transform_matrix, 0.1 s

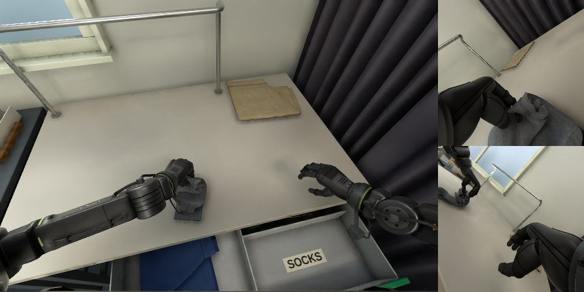R 385 -251 875, 37 30 -88, 69 55 47, 34, tips 13 16 104, 17 63 106, 3 63 105, -10 63 102, -23 64 92. L 427 90 838, 27 -11 -96, -89 36 -29, 7, tips 13 -21 105, 19 -41 105, 3 -40 106, -11 -39 102, -23 -40 92. Base. Head 0 53. Camera 126 -1 1391, 60 0 -80, 0 -100 0
right matrix: -0.621 0.691 0.370 0.385 0.784 0.547 0.295 -0.251 0.002 0.473 -0.881 0.875; gripper: 0.034; thumb: 0.013 0.016 0.104; index: 0.017 0.063 0.106; middle: 0.003 0.063 0.105; ring: -0.010 0.063 0.102; little: -0.023 0.064 0.092
left matrix: -0.375 -0.888 0.265 0.427 -0.927 0.360 -0.107 0.090 0.000 -0.286 -0.958 0.838; gripper: 0.007; thumb: 0.013 -0.021 0.105; index: 0.019 -0.041 0.105; middle: 0.003 -0.040 0.106; ring: -0.011 -0.039 0.102; little: -0.023 -0.040 0.092
base: 0.000 0.000 0.000
head: -0.001 0.921

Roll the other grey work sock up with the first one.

right matrix: -0.621 0.691 0.370 0.385 0.784 0.546 0.295 -0.251 0.002 0.473 -0.881 0.875; thumb: 0.013 0.016 0.105; middle: 0.003 0.063 0.106
left matrix: -0.301 -0.850 0.432 0.414 -0.953 0.269 -0.136 0.091 0.000 -0.453 -0.892 0.837; gripper: 0.000; thumb: 0.014 -0.037 0.101; index: 0.017 -0.032 0.102; middle: 0.004 -0.034 0.103; ring: -0.011 -0.038 0.102
